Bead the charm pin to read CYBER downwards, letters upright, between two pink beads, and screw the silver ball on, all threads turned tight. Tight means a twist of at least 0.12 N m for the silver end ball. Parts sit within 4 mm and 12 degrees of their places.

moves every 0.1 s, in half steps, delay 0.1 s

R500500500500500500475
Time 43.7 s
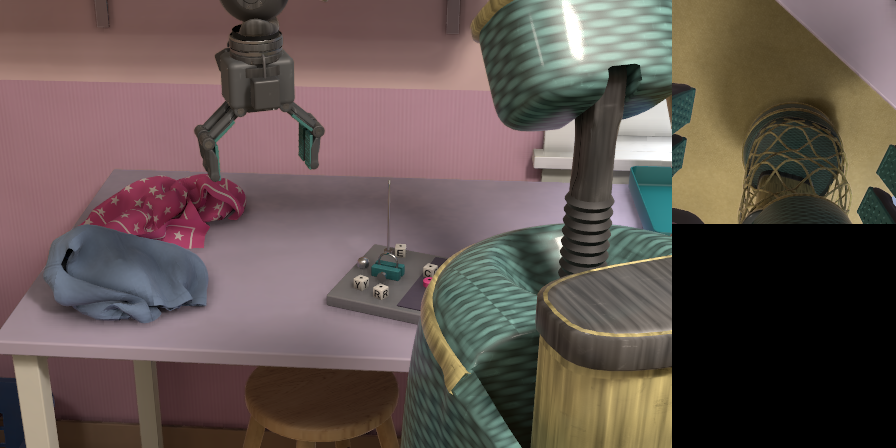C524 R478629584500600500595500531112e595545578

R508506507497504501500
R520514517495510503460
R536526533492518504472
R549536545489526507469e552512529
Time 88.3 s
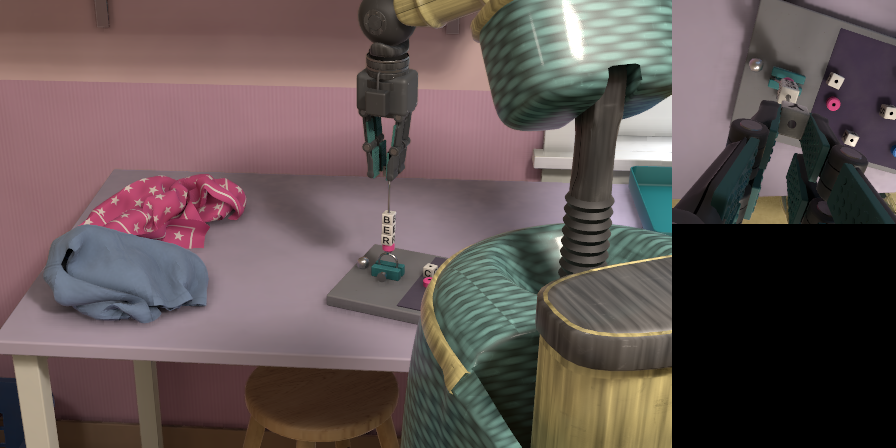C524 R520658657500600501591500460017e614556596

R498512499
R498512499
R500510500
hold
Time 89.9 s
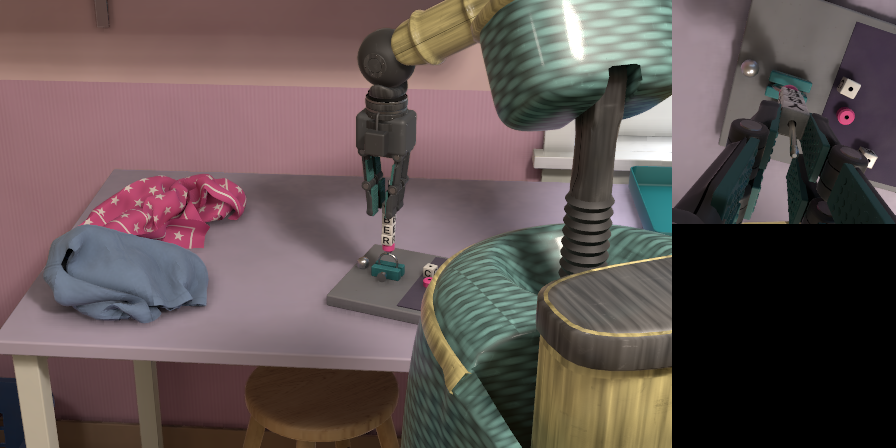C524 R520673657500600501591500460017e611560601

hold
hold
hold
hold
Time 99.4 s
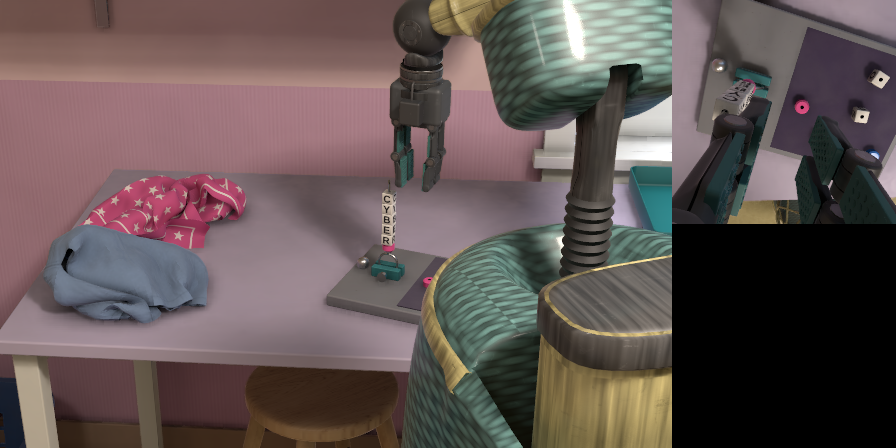C524 R534665654499600500592501460030e626557595

R516596482e490518524
R509592492e480522529
R503582497e476524530
R501562498e477520524
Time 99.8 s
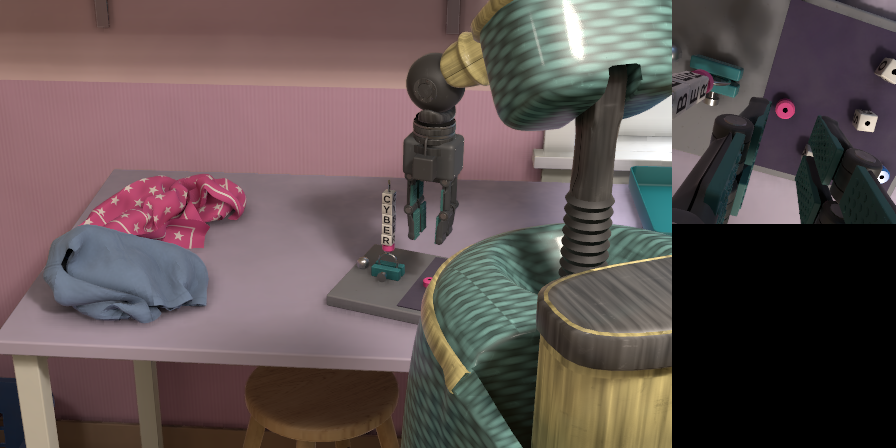C524 R538683651500600500592500460030e624560599

R500540500e484514516
R500518500
hold
R498498499
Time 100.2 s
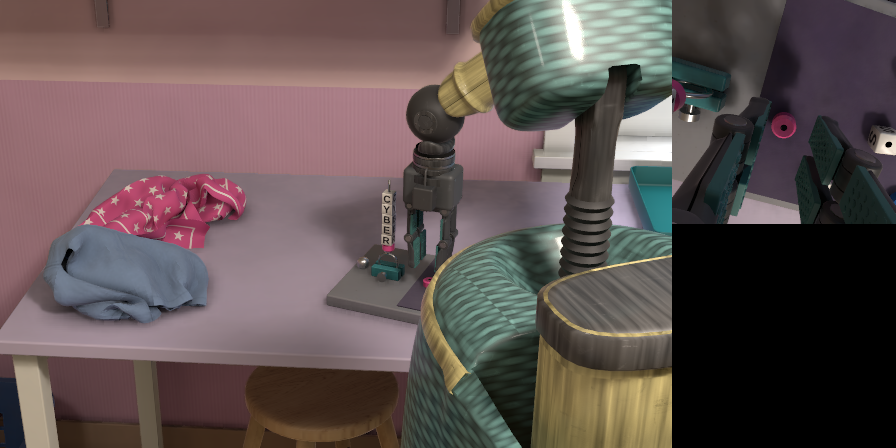C524 R538693651500600500592500460030e621563603

hold
hold
hold
R501510498
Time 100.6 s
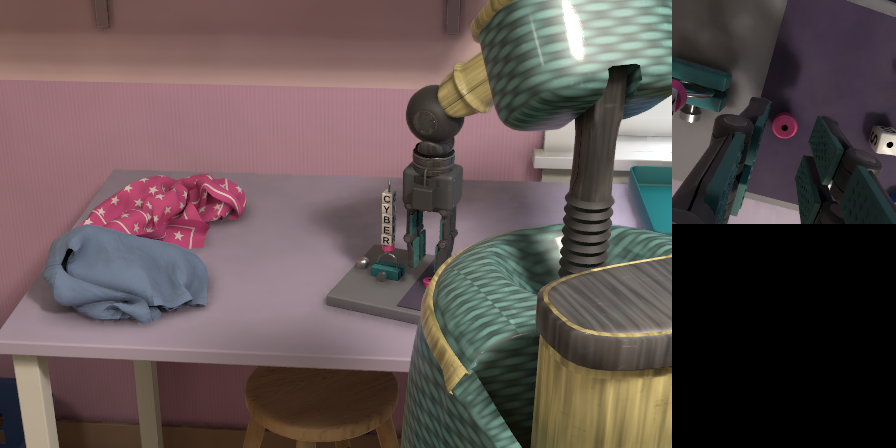C524 R538693651500600500592500460030e621563603

R501524498
R500532500
R500534500
R501528498e489512513
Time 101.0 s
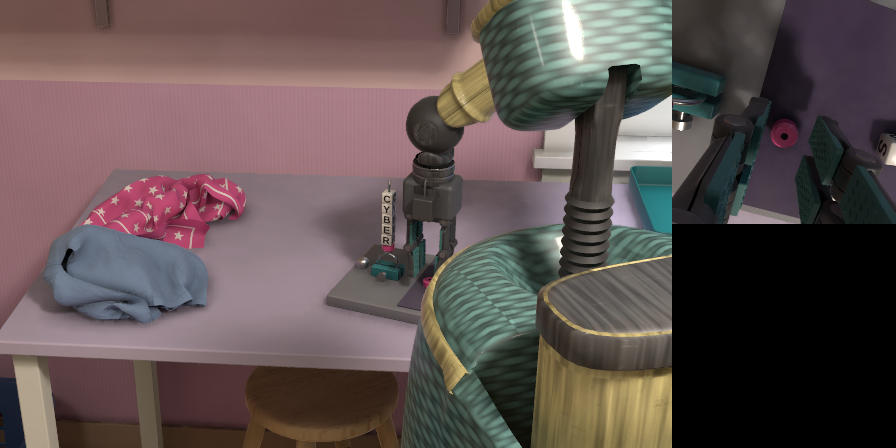C524 R538698651500600500592500460030e619564604

R501520498e494510511
Re498506506
R500502500
hold
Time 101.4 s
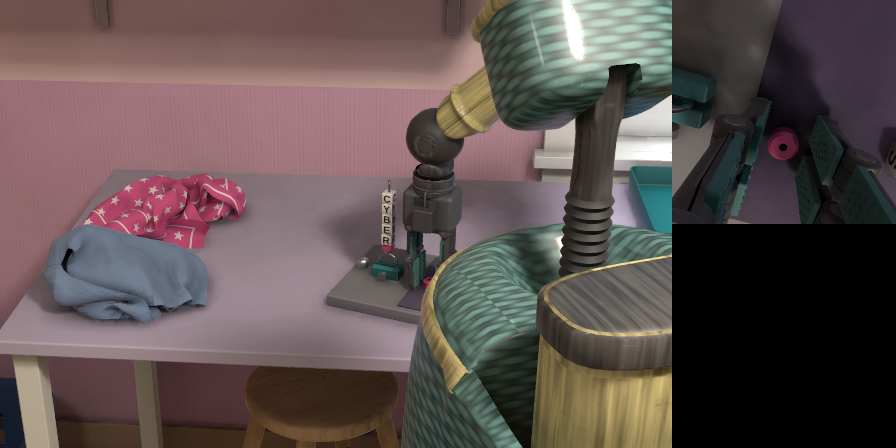C524 R538702651500600500592500460030e618566607

R498500499500498500482
hold
hold
hold
R500500500500500500495
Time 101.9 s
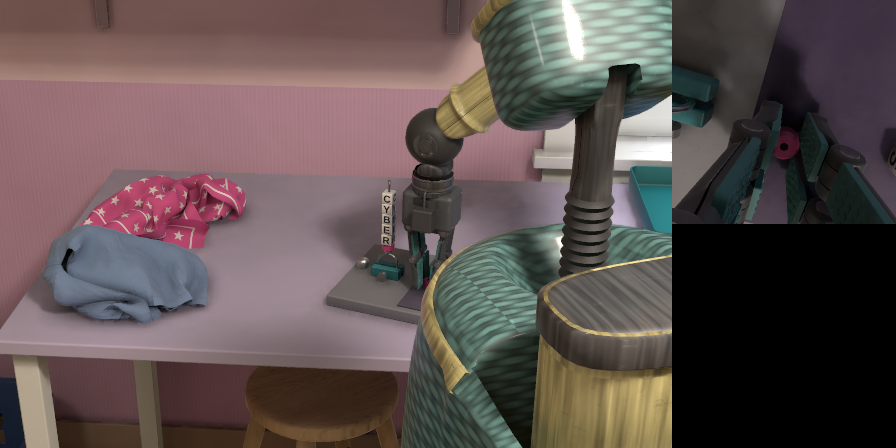C524 R537702650500600500592500461015e618566607

R500500500500500500495
hold
hold
R500478500
R500454500
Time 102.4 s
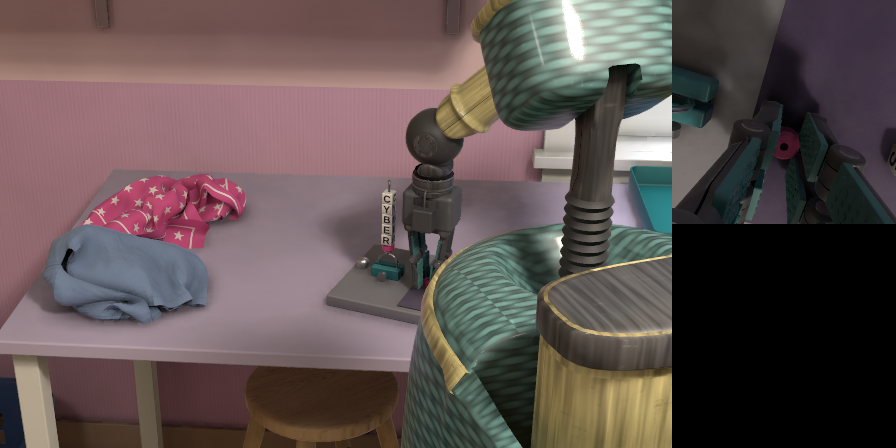C524 R538702651500600500592500461015e618566607

R501424498e526476471
R498404499e533472464
R494394504e528472465
R489392509e521476469
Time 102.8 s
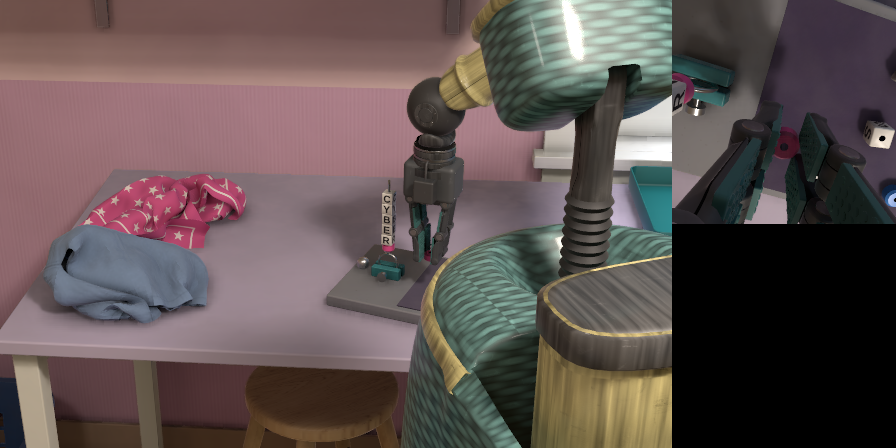C524 R537684651499600500592501461015e625559599

R478396516e505482477
R467404525e490488486
R454426538501502498500e470498503
R445450547
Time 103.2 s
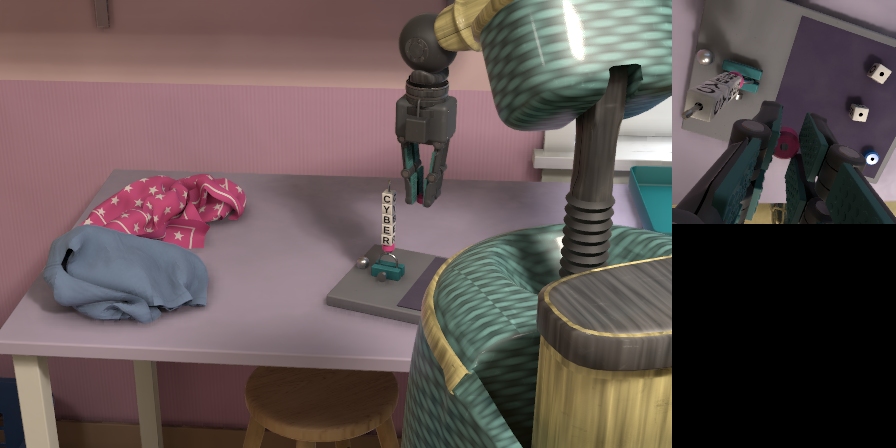C524 R533664654499600500592500461015e625556595

R450478543500500500500
R463496530
R483502513
hold
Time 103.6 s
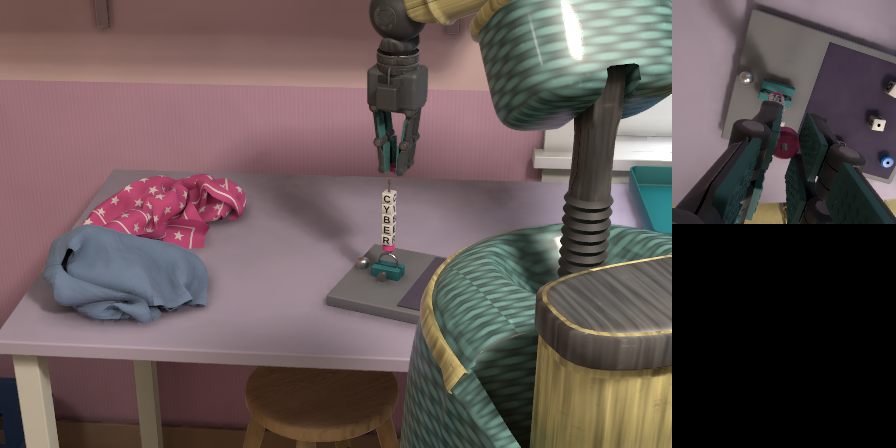C524 R524658663500600500592500460015e616558598

hold
R500500500
hold
hold
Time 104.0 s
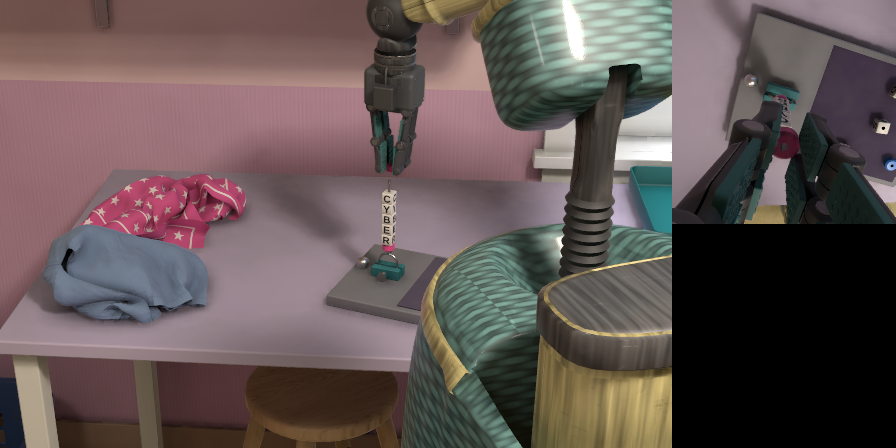C524 R523658663500600500592500460015e616558599

R499500497
R496502494
R494506492
R494506492
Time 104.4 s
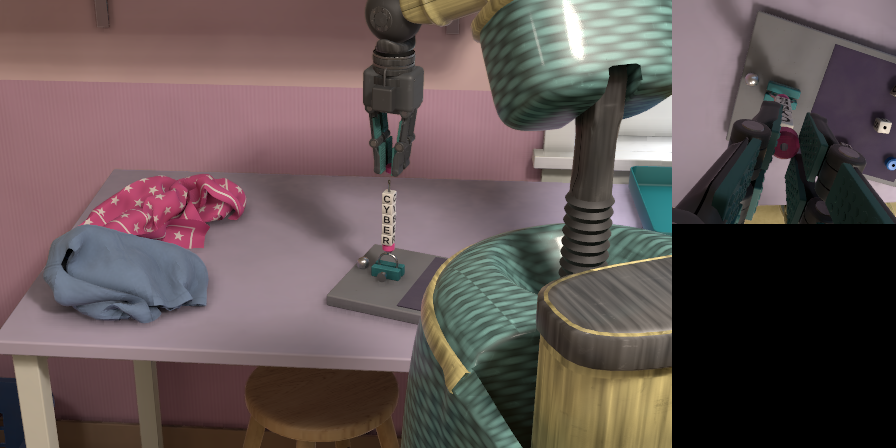C524 R522658662500600500592500460015e615558599

R494506492
R496506492
R497510497
R500510500
